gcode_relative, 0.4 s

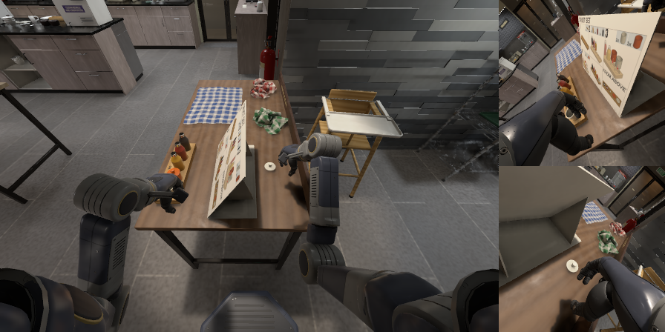R 568 -147 925, -1 0 -100, 94 34 -1, 39, tips 15 20 124, 24 74 125, 6 74 125, -10 40 66, -22 39 60. L 383 220 992, 0 0 -100, -100 0 0, 40, tips 15 -19 124, 24 -74 126, 7 -75 125, -10 -40 66, -22 -39 60. Base. Head 0 49. Camera 111 1 1460, 66 0 -75, 0 -100 0

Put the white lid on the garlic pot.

T1 G91 G1 X68.1 Y30.1 Z-35.2 A0.4 B0.1 C4.2 S39.9
T2 G91 G1 X0.0 Y0.0 Z0.0 A0.0 B0.0 C0.0 S40.2
